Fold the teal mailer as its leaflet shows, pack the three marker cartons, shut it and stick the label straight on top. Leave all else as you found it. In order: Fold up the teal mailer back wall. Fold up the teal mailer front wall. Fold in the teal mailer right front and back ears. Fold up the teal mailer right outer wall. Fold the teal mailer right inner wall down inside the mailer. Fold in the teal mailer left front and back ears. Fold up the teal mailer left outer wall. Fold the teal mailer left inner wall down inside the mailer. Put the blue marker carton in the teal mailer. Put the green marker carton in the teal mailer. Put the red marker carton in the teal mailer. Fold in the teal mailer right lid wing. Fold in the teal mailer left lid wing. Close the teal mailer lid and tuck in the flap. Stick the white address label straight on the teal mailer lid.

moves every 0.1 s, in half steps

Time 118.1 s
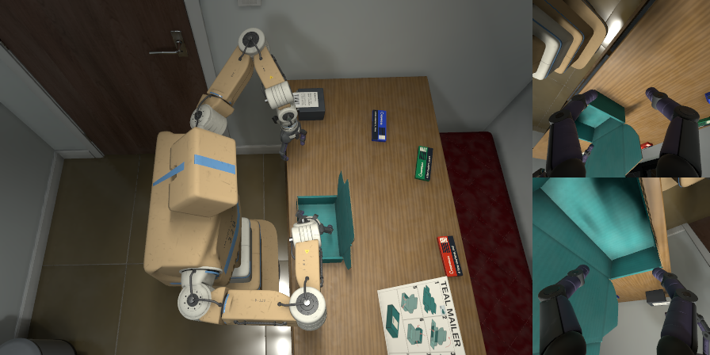C567 R539842352524588541415499552097t500443646i500556647e524764272 L522834421515598486569500572072t500545646i500456647e486756476

R475486400483558514500t500497500i500503500
R475486397485558516500t500492500i500510500
R478486397486560517500t500497500i500503500
R479486396486560517500t500489500i500511500e484460473
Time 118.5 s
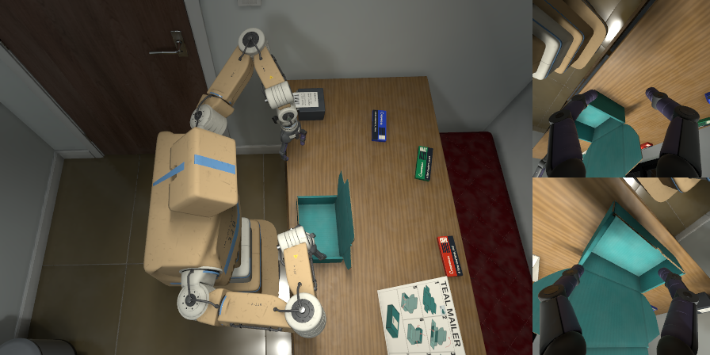C567 R535839334528593524439498579112t500436646i500564647e521756266 L522834421515598486569500572072t500545646i500456647e486756476

R479488398489558517500t500496500i500503500e478454468
R482488398490558518500t500491498i500512497e474454461
R482490396493560521500t500497500i500503500e471464449
R485490393496560521500t500487495i500512495e471480435
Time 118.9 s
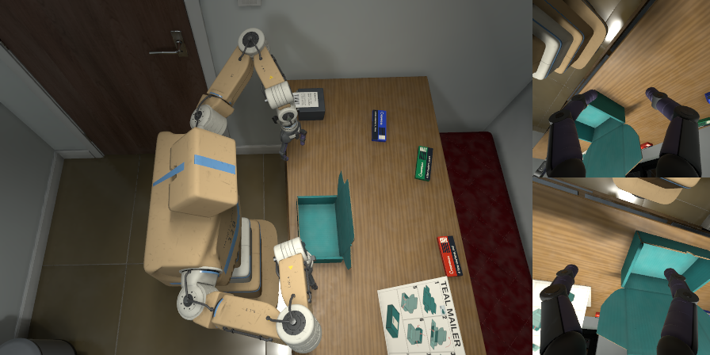C567 R532837313523597507476499597126t500427645i500573646e516747258 L522834421515598486569500572072t500545646i500456647e486756476

R485492393497560520500t500498500i500501500e471496427
R485494396500558520500t500487493i500512493e464496425
R485494396502558521500t500498498i500503498e454494424
R485494396503558520500t500486490i500514490e450502423
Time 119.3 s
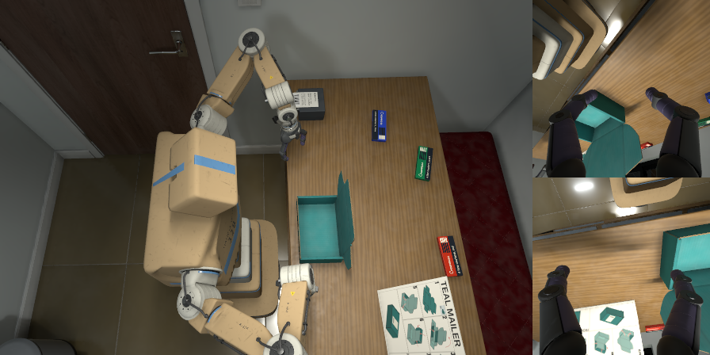C567 R529836288509600500523498597126t500415640i500583641e508746241 L522834421515598486569500572072t500545646i500456647e486756476

R485494401504556518500t500491493e451514427
R489496436503534511500t500492494
R494498475500514506500
R497498497
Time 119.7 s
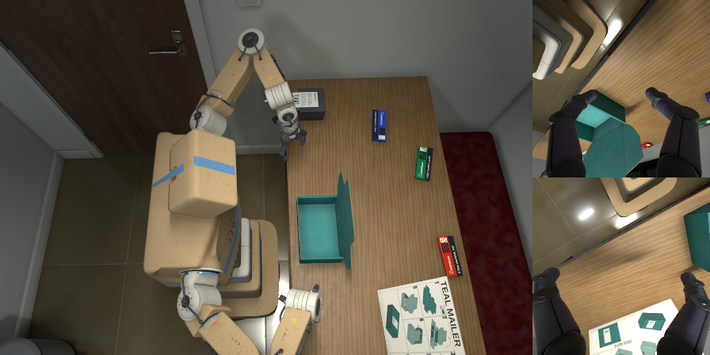C567 R526836275500600501547499588126t500407634i500592634e501748230 L522834421515598486569500572072t500545646i500456647e486756476

hold
hold
hold
B499501497
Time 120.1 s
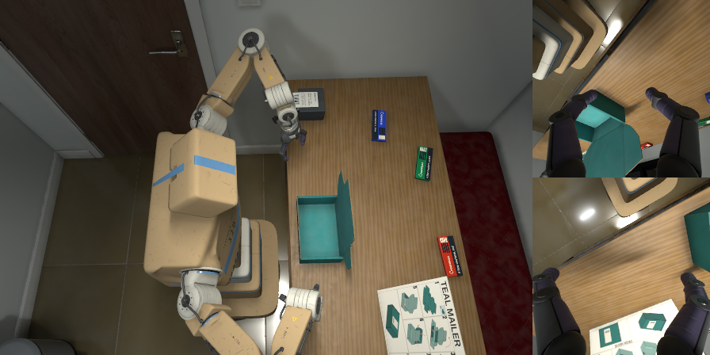C567 R526836275500600500548500588126t500406633i500592634e501747231 L522834421515598486569500572072t500545646i500456647e486756476

B497505490
B493510479
B489516466
B485522455
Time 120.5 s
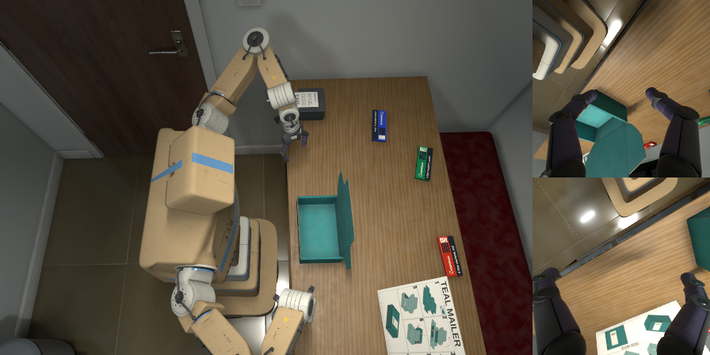C567 R520836274500600501553500585126t500406633i500592634e492747231 L523834420515598485573500568072t500545646i500456647e490756477

B482527445
B480531437
B478535429
B476538424
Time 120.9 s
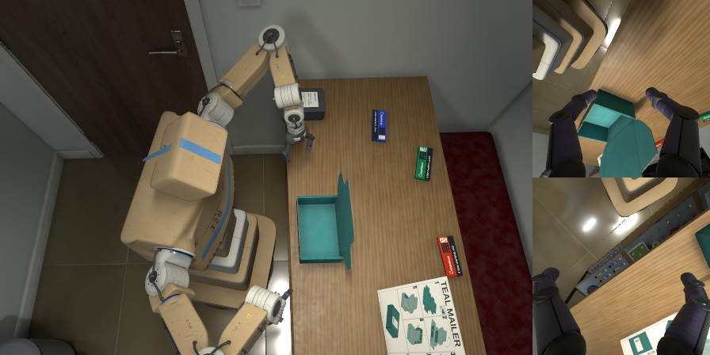C567 R498836274500600501567500575126t500406633i500592634e463747237 L527834417512598483584500555072t500545646i500456647e505756480

B474540419
B474541416
B474541417
B475541419
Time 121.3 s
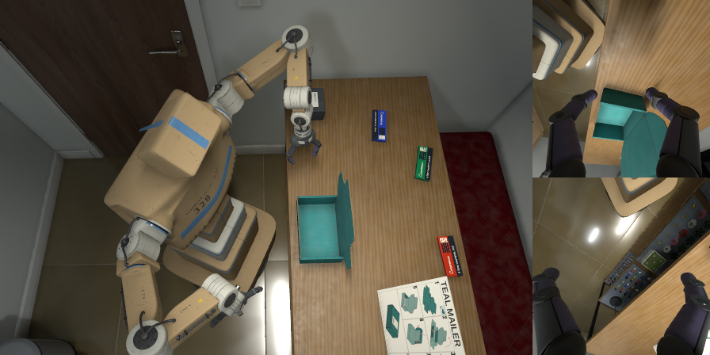C567 R472836279500600501581499559126t500406633i500592634e426748253 L530834413508598481593500536072t500545646i500456647e524756479

B476537424
B478535429
B479532434
B482527445
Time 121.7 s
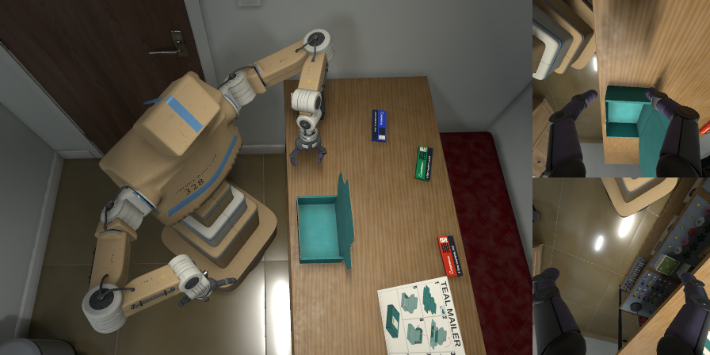C567 R446836292500600500592500539126t500406633i500592634e398748273 L534834409503598479599500513072t500545646i500456647e540756474

B485522455
B488518464
B493511477
B496505489
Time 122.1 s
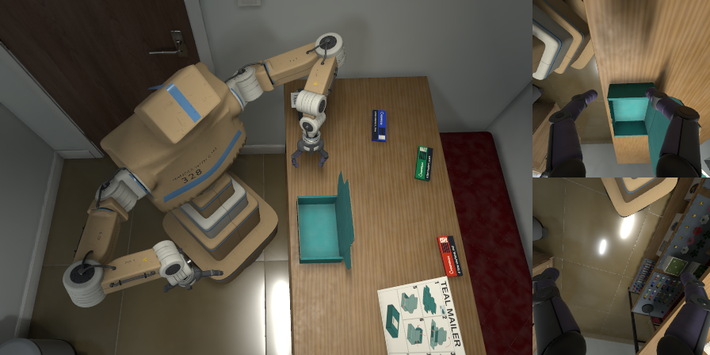C567 R435835299500600500596500529126t500406633i500592634e386748286 L535834406501598479600500503072t500545646i500456647e548756470

hold
hold
hold
hold
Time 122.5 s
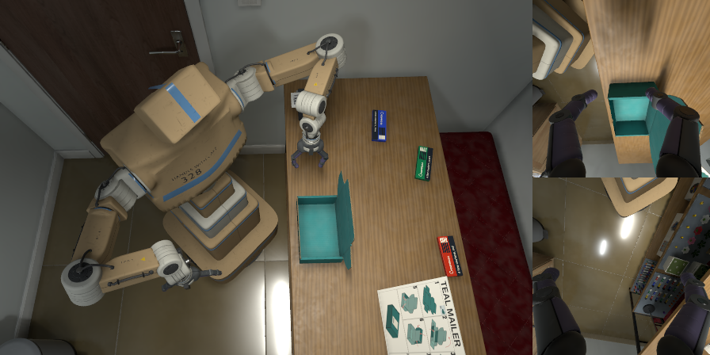C567 R434836299500600501596500528126t500406633i500592634e385747287 L535834406501598479600500502072t500545646i500456647e549756470

L504508513499468499500t500502500i500498500
L510520521499438499500t500504500i500496500e499496501
L512524525499424499500e499492493
L512524525499420499500t500504500i500496500e503496486
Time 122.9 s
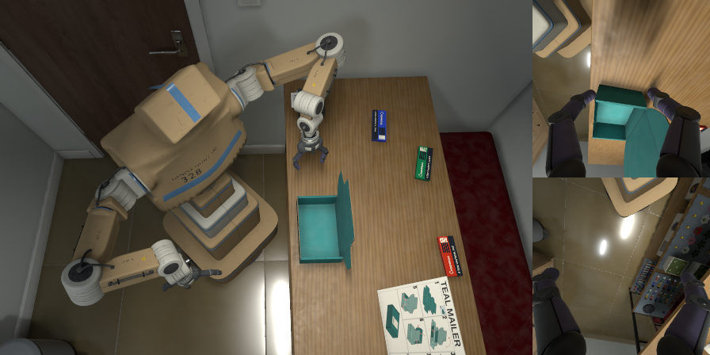C567 R434836300500600500596500528126t500406633i500592634e385748287 L537838409509598480593499536078t500548646i500453647e548755471

L510526527499420499500i500497500e505502480
L512524525499422499500t500504500i500496500e505502474
L512524525499422499500e502490466
L513524524499422499500t500504500i500496500e501486462
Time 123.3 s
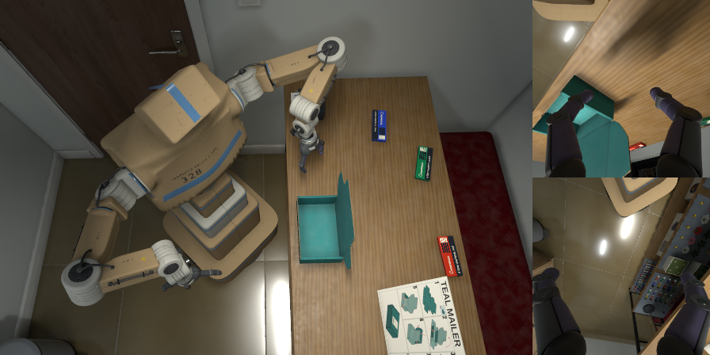C567 R434836299500600500596500528126t500406633i500592634e385747287 L540843414519597487559499581086t500552646i500449647e549755466

L516524527497424497500e501494467
L520520528499430499500t500504500i500495500
L532516536499444499500t500504500i500495500
L544512546499462499500t500504500i500495500
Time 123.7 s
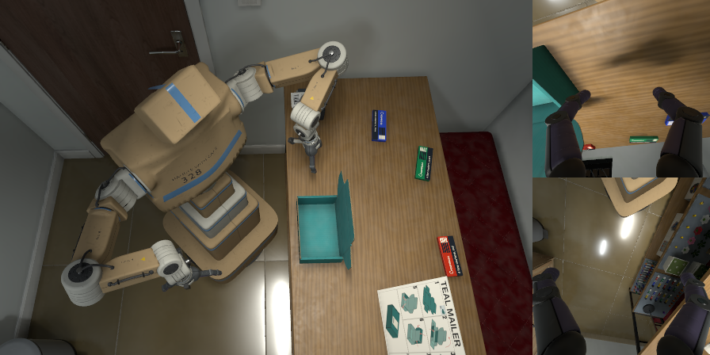C567 R434836299500600501596500528126t500406633i500592634e385748287 L545848420524597497514500599095t500556646i500445647e550755463

L560506556499480499500t500506500i500493500
L570500563i500495500
L576498566t500508500i500492500
L576496566501502499500t500504500i500496500
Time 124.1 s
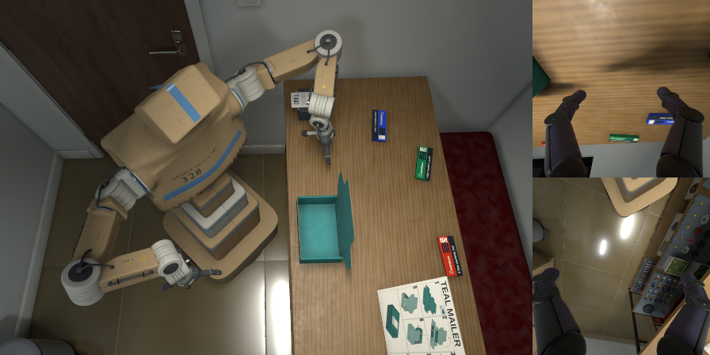C567 R434836300500600500596500528126t500406633i500592634e385748287 L559849433524597498505501600109t500563646i500437647e546763482

L577496567t500509500i500491500
L579496566501504499500t500504500i500496500
L581496566t500510498i500490498
L580494561500504497500t500504500i500496500
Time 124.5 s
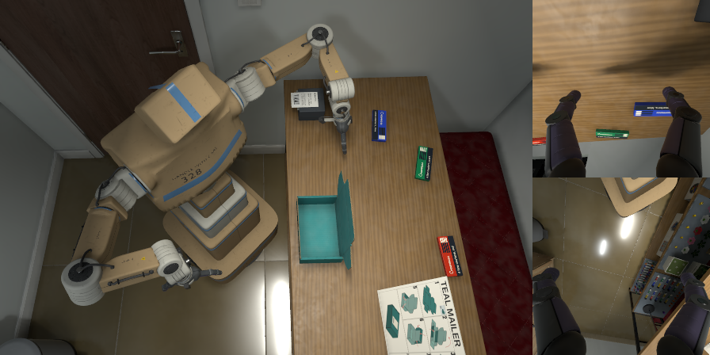C567 R434836300500600501596500528126t500406633i500592634e385748287 L575850446523597498507500600126t500572646i500429647e541771495

L580492561t500510496i500489496
L581490560500504497500t500502499i500498499
L583490558t500510493i500490493
L584490560t500502499i500498498
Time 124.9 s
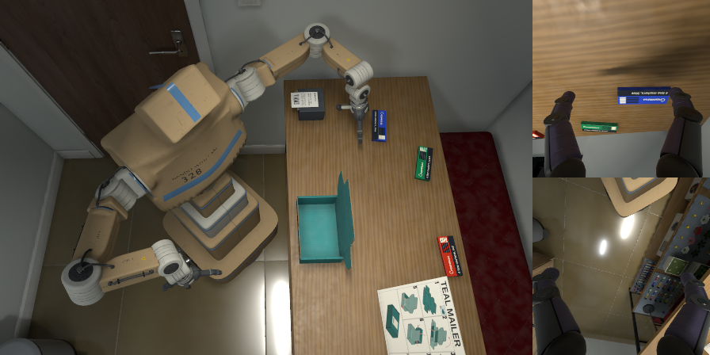C567 R435836300500600500596500528126t500406633i500592634e385748287 L590849458523597497509501600126t500579644i500422645e539773498

L584490560503502497500t500512492i500487491
L581488557501504496500t500501500i500498499
L563488545501504496500t500509493i500490493
L544490529t500506495i500493495
